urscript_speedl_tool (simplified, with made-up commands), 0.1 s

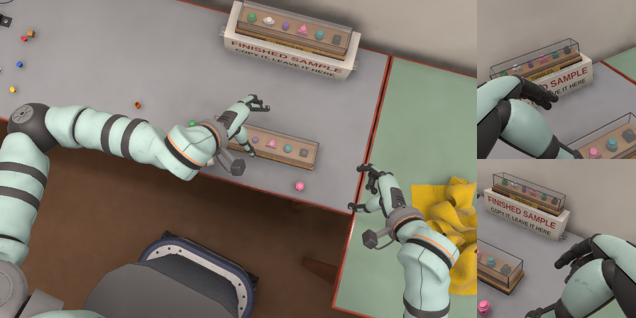R 224 929 84, -49 86 13, 26 0 97, 40, tips 13 3 105, 13 75 105, 5 37 63. L 35 924 193, 50 85 -13, -27 1 -96, 78, tips 13 6 105, 18 -85 106, 3 -85 105. Base. Camera 1070, 0 99 15, 100 0 0

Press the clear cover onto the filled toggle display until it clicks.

right: speedl(in_tool([0.000, 0.000, 0.000, 0.00, 0.00, 0.00]), a=5)
right: rq_move(128)
right: set_thumb([0.000, 0.000, 0.000])
right: set_index([0.000, 0.000, 0.000])
right: set_middle([0.000, 0.000, 0.000])
left: speedl(in_tool([-0.170, 0.021, -0.105, 0.00, 0.00, 0.00]), a=5)
left: rq_move(8)
left: set_thumb([0.000, 0.000, 0.000])
left: set_index([0.000, 0.000, 0.000])
left: set_middle([0.000, 0.000, 0.000])
set_base([0.000, 0.000, 0.00])
